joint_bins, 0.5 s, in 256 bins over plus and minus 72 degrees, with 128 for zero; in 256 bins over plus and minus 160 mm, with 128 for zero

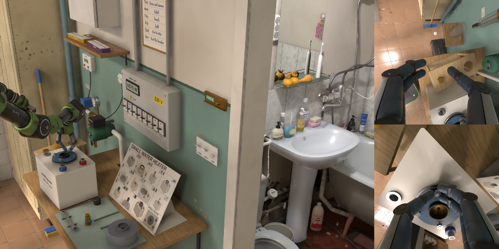R joints -28 42 46 39 -94 81, 591 126 236, 1 -1 -100, 61 -80 1, 6, tips 0 -13 146, 12 10 147, -12 11 147. L joints 33 6 111 37 -75 121, 550 439 322, 31 14 -94, 87 -44 22, 42, tips 0 30 146, 12 -28 146, -12 -29 147. Torso joints 841. Base. Camera -408 -1610 1207, 68 62 -40, 67 -74 1

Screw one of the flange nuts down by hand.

128 110 160 130 153 181 0 128 142 120 128 117 122 128 116 122 128 128 128 128 128 128 85 128 128 128 128 128 128 128 128 128 128 128 128 128
